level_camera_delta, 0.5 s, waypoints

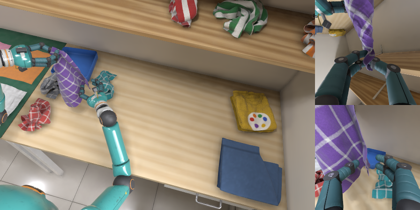R -284 865 647, -52 14 84, 85 1 53, 37, tips 0 -28 145, 12 27 146, -12 26 147. L -361 640 628, 80 32 51, -45 -25 86, 0, tips 0 3 141, 12 -7 145, -12 -1 143. Base. Camera 1842, 5 84 53, 100 -6 0

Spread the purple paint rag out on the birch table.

R496501505500500500493t500504499i500496500m500497499 L500500500t500480487i500520489m500514492 B500500500
